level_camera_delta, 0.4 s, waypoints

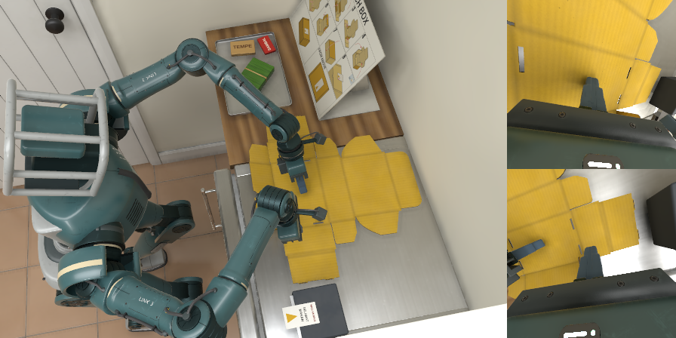R 75 1164 410, 29 96 4, 8 2 -100, 0. L 100 1245 558, 25 87 -43, 10 -46 -88, 0. Base. Camera 1262, -3 89 45, 100 3 0

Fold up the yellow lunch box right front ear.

R576535467501500486500 L497521498502501503501 B500500500
